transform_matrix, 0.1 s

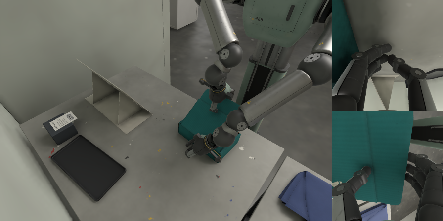R 483 5 994, -46 -1 -89, -89 -2 46, 65, tips 0 -42 145, 23 42 146, 0 41 147, -23 40 147. L 691 -1 835, 9 -53 -84, 100 7 6, 0, tips 0 8 145, 23 -2 146, 0 -6 148, -23 -19 146. Base. Camera 1100 263 1583, -50 -49 -71, -68 73 -3
right matrix: 0.022 -0.889 -0.457 0.483 -1.000 -0.017 -0.013 0.005 0.004 0.457 -0.889 0.994; gripper: 0.065; thumb: 0.000 -0.042 0.145; index: 0.023 0.042 0.146; middle: 0.000 0.041 0.147; ring: -0.023 0.040 0.147
left matrix: -0.027 0.995 0.094 0.691 0.845 0.073 -0.530 -0.001 -0.535 0.065 -0.842 0.835; gripper: 0.000; thumb: 0.000 0.008 0.145; index: 0.023 -0.002 0.146; middle: 0.000 -0.006 0.148; ring: -0.023 -0.019 0.146
base: 0.000 0.000 0.000

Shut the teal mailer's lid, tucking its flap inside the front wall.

right matrix: 0.022 -0.889 -0.458 0.482 -1.000 -0.017 -0.014 0.006 0.004 0.458 -0.889 0.991; gripper: 0.066; thumb: 0.000 -0.043 0.145; index: 0.023 0.035 0.146
left matrix: -0.028 0.995 0.094 0.682 0.844 0.074 -0.531 0.000 -0.536 0.065 -0.842 0.835; thumb: 0.000 0.006 0.144; middle: 0.000 -0.002 0.146
